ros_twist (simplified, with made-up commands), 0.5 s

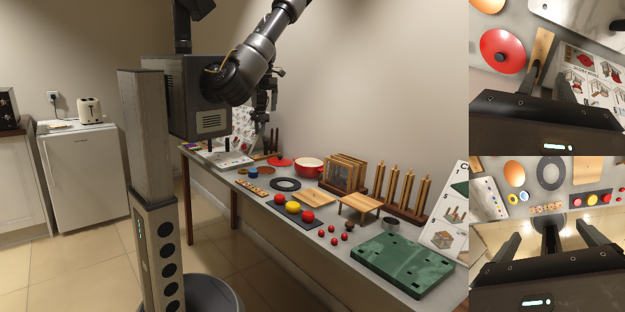R 382 -61 383, 0 0 -100, 0 -100 0, 110. L 653 255 154, 0 0 -100, -3 100 0, 40. Base. Camera -449 -950 587, 57 75 -33, 80 -61 0

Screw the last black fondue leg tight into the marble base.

right_twist: {linear: {x: 0.000, y: -0.001, z: 0.000}, angular: {x: 0.00, y: 0.00, z: 0.00}}
right_gripper: {position: 0.110}
left_twist: {linear: {x: 0.052, y: -0.052, z: -0.027}, angular: {x: 0.00, y: 0.00, z: 0.67}}
left_gripper: {position: 0.040}
cmd_vel: {linear: {x: 0.000, y: 0.000}, angular: {z: 0.000}}
